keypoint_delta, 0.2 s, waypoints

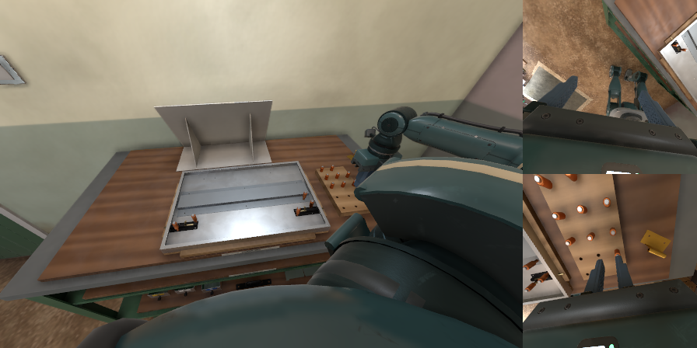R 322 394 394, -1 100 0, 99 1 15, 21. L -385 114 -4, 0 100 0, 78 0 63, 110. Base. Head -39 42. Camera 486, 0 67 74, 100 0 0

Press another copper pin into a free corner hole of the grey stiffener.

R513518501502500500502500500 L500500500 B500500500 E501499
